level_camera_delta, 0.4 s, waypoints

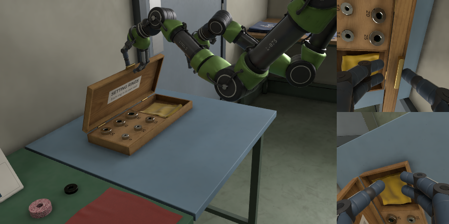R 84 442 1359, -23 96 15, 64 26 -72, 23, tips 0 -21 145, 12 19 146, -12 20 146. L -157 381 1231, -31 93 20, -81 -36 47, 26, tips 0 22 145, 12 -22 147, -12 -21 147. Base. Camera 625, -2 43 90, 100 6 0

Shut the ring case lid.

R500500500500500500501t500500500i500500500m500500500 L544528470511499518501t500501500i500500500m500500501 B500500500
